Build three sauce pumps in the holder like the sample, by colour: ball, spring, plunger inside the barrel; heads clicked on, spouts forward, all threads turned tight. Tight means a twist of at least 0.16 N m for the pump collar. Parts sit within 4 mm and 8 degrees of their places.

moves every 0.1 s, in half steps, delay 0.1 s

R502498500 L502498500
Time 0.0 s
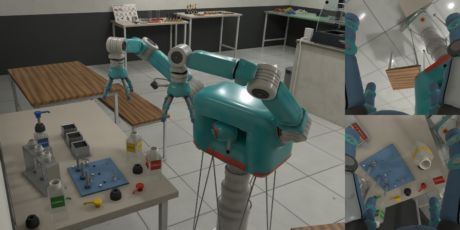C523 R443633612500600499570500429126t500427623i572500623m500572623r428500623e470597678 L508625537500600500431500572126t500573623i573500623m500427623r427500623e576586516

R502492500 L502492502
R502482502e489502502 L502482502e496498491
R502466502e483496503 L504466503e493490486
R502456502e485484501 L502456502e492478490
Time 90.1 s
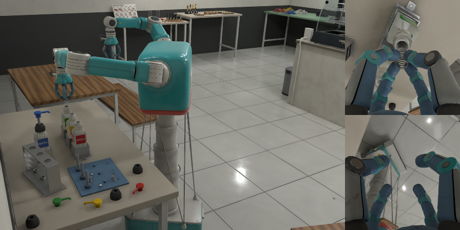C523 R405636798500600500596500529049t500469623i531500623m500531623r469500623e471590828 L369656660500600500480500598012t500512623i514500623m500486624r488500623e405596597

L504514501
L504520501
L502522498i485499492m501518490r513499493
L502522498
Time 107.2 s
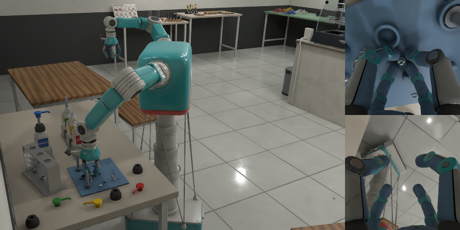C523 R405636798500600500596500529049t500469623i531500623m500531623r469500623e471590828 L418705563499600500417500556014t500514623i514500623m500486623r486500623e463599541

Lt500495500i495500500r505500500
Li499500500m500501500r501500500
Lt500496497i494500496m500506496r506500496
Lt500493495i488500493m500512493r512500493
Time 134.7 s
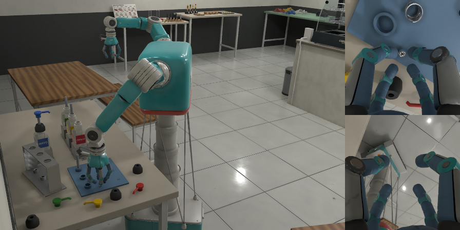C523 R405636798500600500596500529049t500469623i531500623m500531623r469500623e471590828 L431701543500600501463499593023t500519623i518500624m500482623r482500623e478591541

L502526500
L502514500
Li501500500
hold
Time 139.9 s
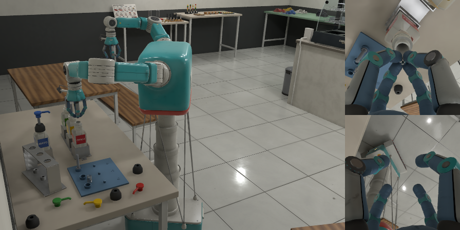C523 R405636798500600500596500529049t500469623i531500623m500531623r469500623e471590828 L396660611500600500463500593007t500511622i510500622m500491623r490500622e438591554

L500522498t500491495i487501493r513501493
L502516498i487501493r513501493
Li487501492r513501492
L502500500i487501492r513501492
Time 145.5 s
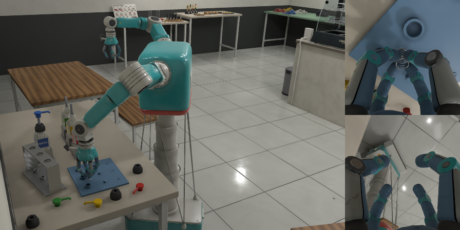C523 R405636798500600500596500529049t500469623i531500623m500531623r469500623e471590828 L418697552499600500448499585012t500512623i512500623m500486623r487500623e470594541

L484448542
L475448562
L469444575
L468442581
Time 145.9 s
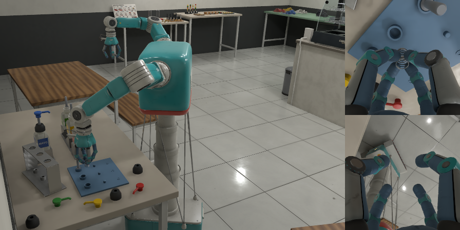C523 R405636798500600500596500529049t500469623i531500623m500531623r469500623e471590828 L414687562499600500448499586012t500512623i512500623m500486623r487500623e471592541

L468442581500498498500
L467442583
L467442583500500500500
L469442584
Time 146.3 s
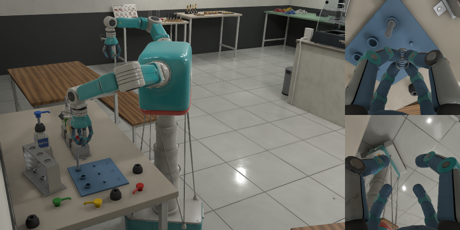C523 R405636798500600500596500529049t500469623i531500623m500531623r469500623e471590828 L407674580500600500448500585012t500512623i512500623m500486623r487500623e464592542

L470442582
L468442581e434496524
L468442581
L470444578
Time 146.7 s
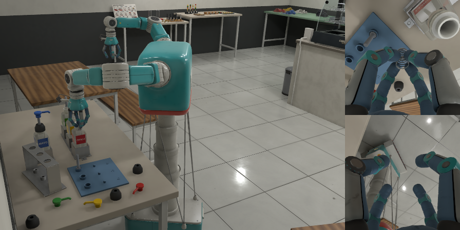C523 R405636798500600500596500529049t500469623i531500623m500531623r469500623e471590828 L400662598500600500448500585012t500512623i512500623m500486623r487500623e452593546

L475456564
L482472549
L490492531
L495506515
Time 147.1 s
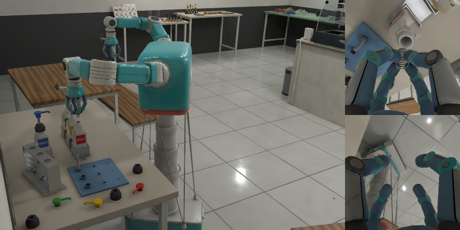C523 R405636798500600500596500529049t500469623i531500623m500531623r469500623e471590828 L396654611500600500448500585012t500512623i512500623m500486623r487500623e439592552

L499508504
hold
hold
hold
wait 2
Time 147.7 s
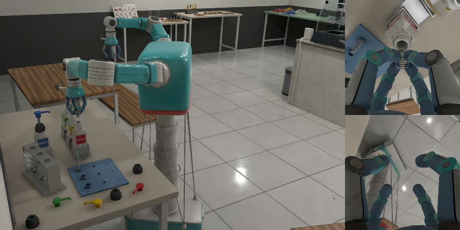C523 R405636798500600500596500529049t500469623i531500623m500531623r469500623e471590828 L395656612500600500448500585012t500512623i512500623m500486623r487500623e437593553

L502498498
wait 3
L502506500t500490495i487500493m499515492r516500491
L502514500
L502520498
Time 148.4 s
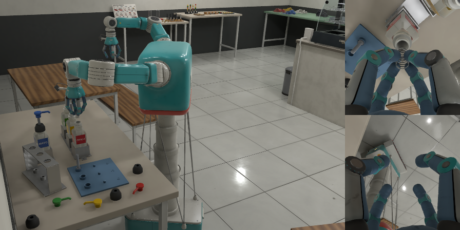C523 R405636798500600500596500529049t500469623i531500623m500531623r469500623e471590828 L395657612500600500448500585012t500512623i512500623m500486623r487500623e437593553

L502522498
L502524500
L500520500
L502516500
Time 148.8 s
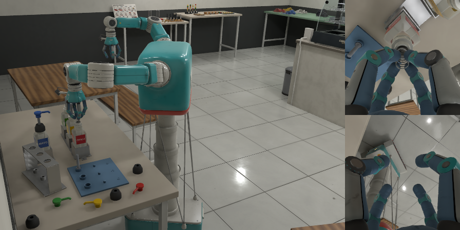C523 R405636798500600500596500529049t500469623i531500623m500531623r469500623e471590828 L395662612500600500448500585012t500512623i513500623m500486623r487500623e437595553

L502514500
hold
hold
hold
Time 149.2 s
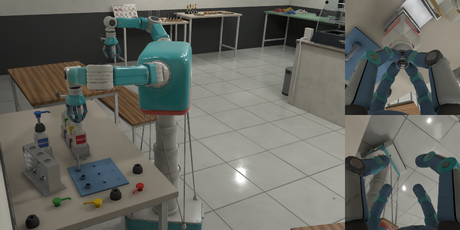C523 R405636798500600500596500529049t500469623i531500623m500531623r469500623e471590828 L395665612500600500448500585012t500512623i513500623m500486623r487500623e436596553

Lt500495498i493500497m499508497r508500496
Lt500499500i499500500m500501500r501500500
Lt500501500i501500500m500499500r498500500
Lt500503500i503500500m500497500r497500500
L502488498t500504499i504500499m500496499r497500499
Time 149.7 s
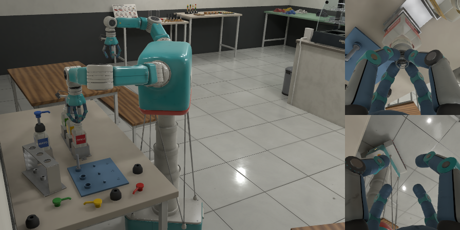C523 R405636798500600500596500529049t500469623i531500623m500531623r469500623e471590828 L395665612500600500448500585015t500513624i514500624m500485624r485500624e436596553

L503476496t500504499r497500499
L503470486t500503500r497500500
L505474473i502500500m500499500
L512494449
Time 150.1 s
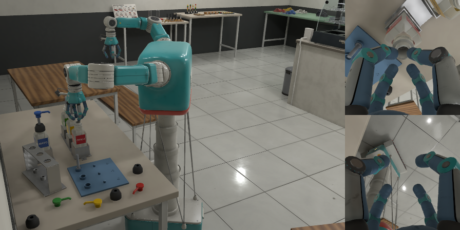C523 R405636798500600500596500529049t500469623i531500623m500531623r469500623e471590828 L395661610500600500448500585022t500518623i517500623m500482623r482500623e438595552

L516516430
L518532420
L519542416
L521546412
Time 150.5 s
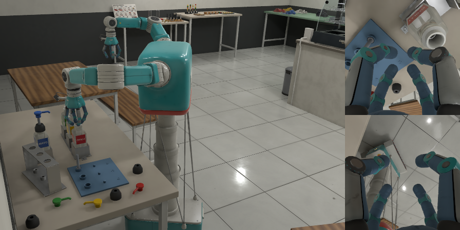C523 R405636798500600500596500529049t500469623i531500623m500531623r469500623e471590828 L398664597500600500448500585023t500518623i518500623m500481623r481500623e448594547

L519544414498500500500
L517540424
L514536438
L510528461
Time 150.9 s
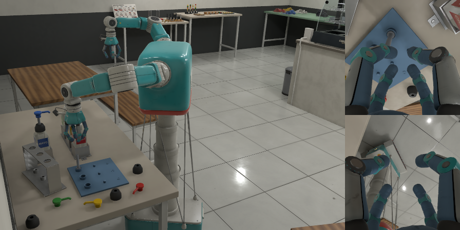C523 R405636798500600500596500529049t500469623i531500623m500531623r469500623e471590828 L402674579500600500448501585023t500518623i518500623m500481623r481500623e459594543

L505522483
L501510494
L500502500
hold
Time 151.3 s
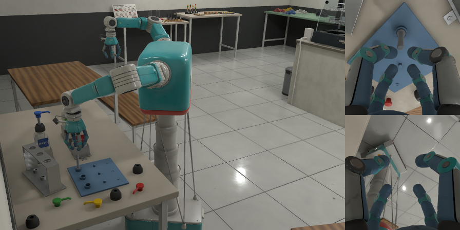C523 R405636798500600500596500529049t500469623i531500623m500531623r469500623e471590828 L403679573500600499448501585023t500518623i518500623m500481623r481500623e461595542

hold
L500508498
L499520496502500500500
L497532495
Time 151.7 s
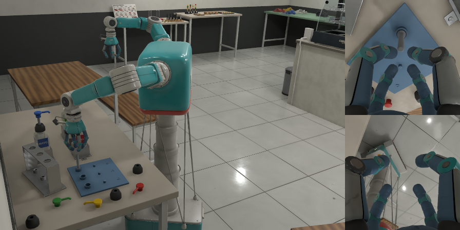C523 R405636798500600500596500529049t500469623i531500623m500531623r469500623e471590828 L402681573500600500448500585023t500518623i518500623m500481623r481500623e460595542

L498538498t500495500i497500500m500504500r504500500e479512504
L500536500i496500500r505500500e481508504
L500524500t500495500m500505500r505500500
L502512500t500495500i496500500m500505500r505500500
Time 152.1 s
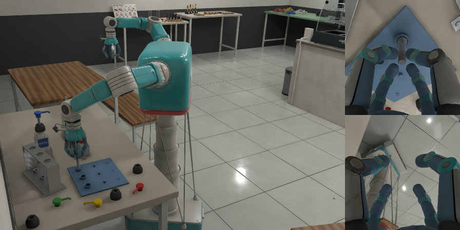C523 R405636798500600500596500529049t500469623i531500623m500531623r469500623e471590828 L402689573500600500448500585017t500514623i516500623m500484623r484500623e457597543

Lt500495500i496500500m500505500r505500500
Lt500495500i496500500m500505500r505500500
Lt500495500i495500500m500505500r506500500
Lt500500499i495500500m500500499r506500499
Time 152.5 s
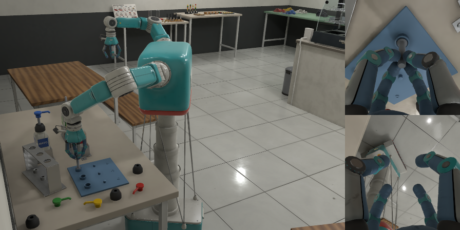C523 R405636798500600500596500529049t500469623i531500623m500531623r469500623e471590828 L402690573500600500448500585008t500510624i512500623m500488624r489500624e456598543

Li497500500m500500499r501500499
L502496500t500494497i495500497m500508496r507500496
L500486500t500490495i489500493m500514493r512500492
L500472500t500487494i485500491m500518491r517500490
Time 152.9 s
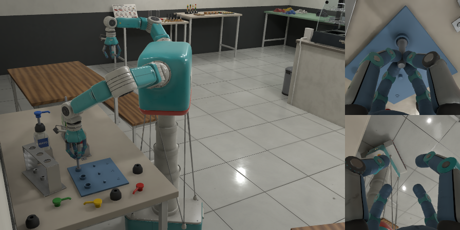C523 R405636798500600500596500529049t500469623i531500623m500531623r469500623e471590828 L402689573500600500448500585007t500509623i511500623m500488623r490500624e456598543

L501450506t500490495i488500493m500515492r514500492
L499432514
L493422535
L489422557m500515492
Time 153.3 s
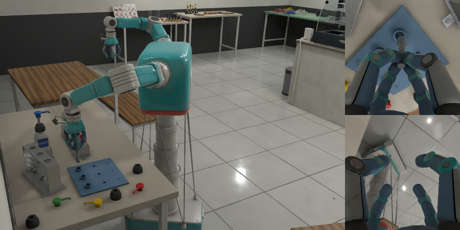C523 R405636798500600500596500529049t500469623i531500623m500531623r469500623e471590828 L402678575500600500448500585006t500508623i510500623m500489623r491500623e459595543

L486422569
L488420573
L488418573t500490494i487500493m500516491r514500492
L488418573t500489494m500517491
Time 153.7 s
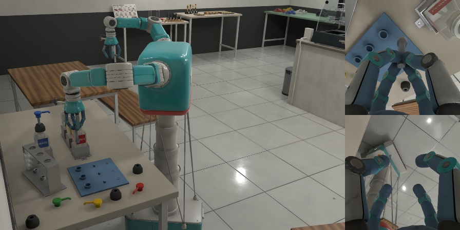C523 R405636798500600500596500529049t500469623i531500623m500531623r469500623e471590828 L399661590500600500448500585006t500508623i510500623m500489623r491500623e455592545

L488422573
L486428571r515500492e449480529
L488446563i486500492m500517490
L492464551
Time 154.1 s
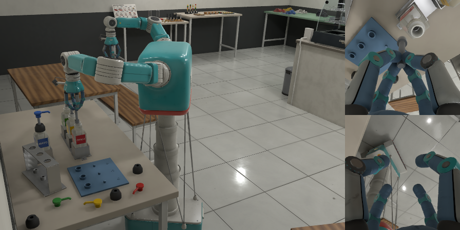C523 R405636798500600500596500529049t500469623i531500623m500531623r469500623e471590828 L396645605500600500448500585006t500508623i510500623m500489624r491500623e445589550

L496490532
L499506516
L501510504
hold
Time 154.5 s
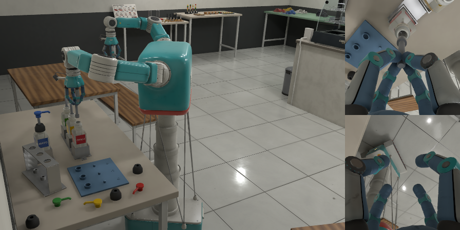C523 R405636798500600500596500529049t500469623i531500623m500531623r469500623e471590828 L395644612500600500448500585005t500508623i510500623m500489623r491500623e439588554

hold
hold
L502508500i487499493m501518490
L502520502
L502528502
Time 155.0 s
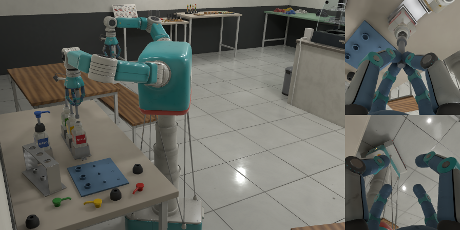C523 R405636798500600500596500529049t500469623i531500623m500531623r469500623e471590828 L395645612500600500448500585005t500508623i510500623m500489623r491500623e439589553

L500528500
L500526500
L502524498t500488493i487499493m501518490r514499492
L502522500
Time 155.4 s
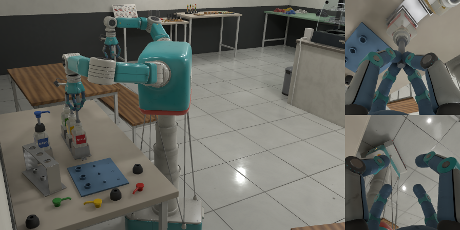C523 R405636798500600500596500529049t500469623i531500623m500531623r469500623e471590828 L395652612500600500448500585005t500508623i510500623m500489623r491500623e438591553

L502518500
hold
hold
hold
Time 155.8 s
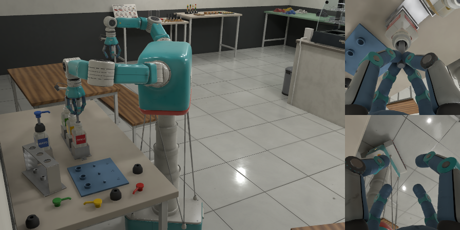C523 R405636798500600500596500529049t500469623i531500623m500531623r469500623e471590828 L395656612500600500448500585005t500508623i510500623m500489624r491500623e437593553

hold
L500498500i488499493m501518489r514499492
Lt500493497i493499497m501511495r508499496
Lt500499500i499500500m500501500r501500500
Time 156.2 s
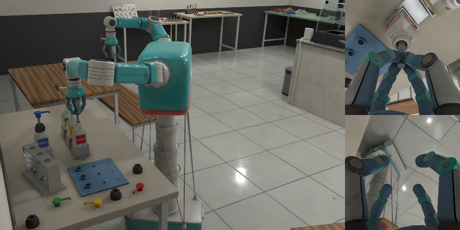C523 R405636798500600500596500529049t500469623i531500623m500531623r469500623e471590828 L395656612500600500448500585005t500508623i510500623m500489624r491500623e437593553

L502498498500502500500t500501500i501500500m500499500r499500500
L502498498500500500500t500503500i502500500m500498500r498500500
L502492500t500504499i504500499m500497499r497500499
L502482500t500507499i506500499m500495499r494500499
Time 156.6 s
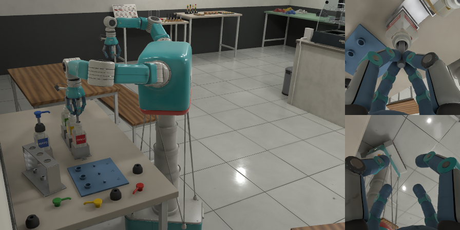C523 R405636798500600500596500529049t500469623i531500623m500531623r469500623e471590828 L395656612500600500448500586009t500510624i512500624m500487624r489500624e437593553

L500468500m500496499
L500452500t500503500i502500500m500498500r496500500
L502448500t500501500
L502458500
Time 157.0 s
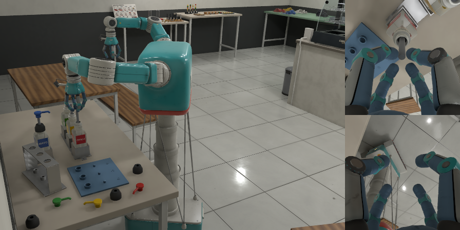C523 R405636798500600500596500529049t500469623i531500623m500531623r469500623e471590828 L395650612500600500448500585019t500516623i517500623m500483623r484500623e438591553

L502474498
hold
L502494500
hold
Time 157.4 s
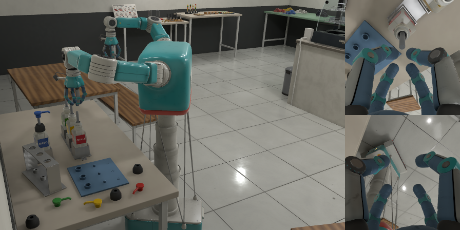C523 R405636798500600500596500529049t500469623i531500623m500531623r469500623e471590828 L395644612500600500448500585019t500516623i516500623m500483623r484500623e439589554

hold
B497500504
B487500516
L504498499 B474499535
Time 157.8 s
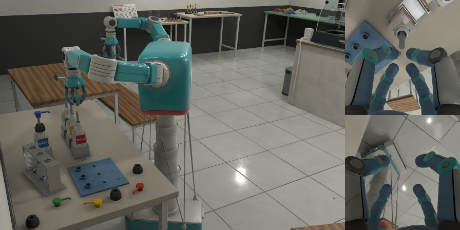C523 R405636798500600500596500529049t500469623i531500623m500531623r469500623e471590828 L396644612500600500448500585019t500516623i516500623m500483623r484500623e439589553

R511492498 B464499550
R507494497 L509496498 B458500558
L502498498 B459502562
R496500499 L498498498500498500500 B466502559
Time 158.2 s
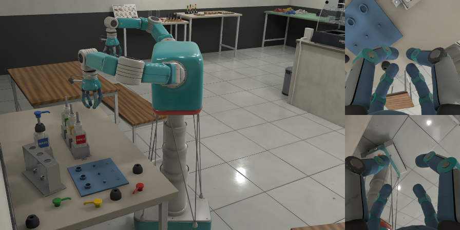C523 R409635788500600500592500539049t500469623i531500623m500531623r469500623e471590825 L419644602500600500439500579019t500516623i516500623m500483623r484500623e468589549

B477503549
L496500501
hold
R496500501
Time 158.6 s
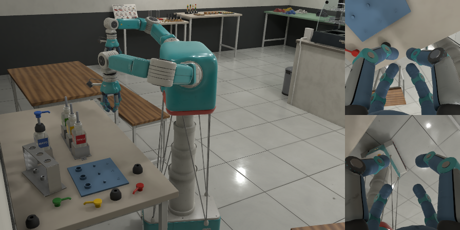C523 R409635778500600500588500548049t500469623i531500623m500531623r469500623e466590821 L439644593500600500430500572019t500516623i516500623m500483623r484500623e493589546

R505498505 L501496504500502500500
hold
hold
hold
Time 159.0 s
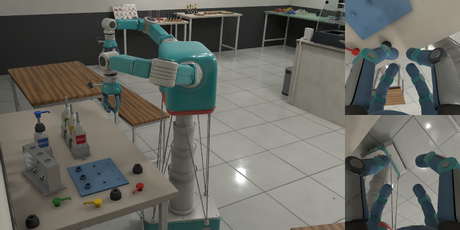C523 R407635777500600500587500549049t500469623i531500623m500531623r469500623e465590820 L439644593500600500430500572019t500516623i516500623m500483623r484500623e494589546

hold
hold
L509508496500496500500t500501500i501500500m500499500r499500500 B500500500
L516522491500488500500t500504500i504500500m500497500r496500500
